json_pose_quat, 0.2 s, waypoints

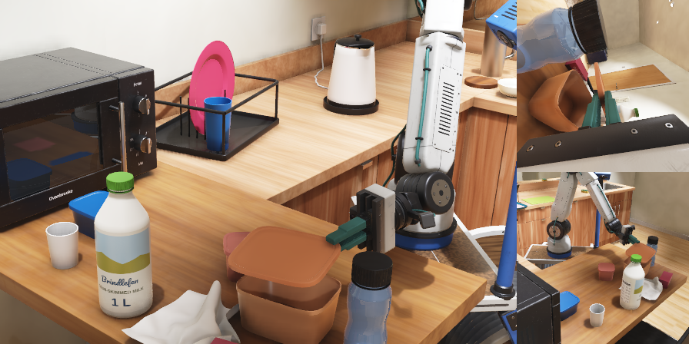R 539 444 153, 83 54 -14, 11 7 99, 9. Camera 788 1521 732, -10 -92 -38, -99 10 2
{"arm": {"position": [0.539, 0.444, 0.153], "rotation": [0.313, 0.359, 0.663, 0.578], "gripper": 0.009}}

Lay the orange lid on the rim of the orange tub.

{"arm": {"position": [0.539, 0.441, 0.139], "rotation": [0.315, 0.355, 0.656, 0.587], "gripper": 0.008}}
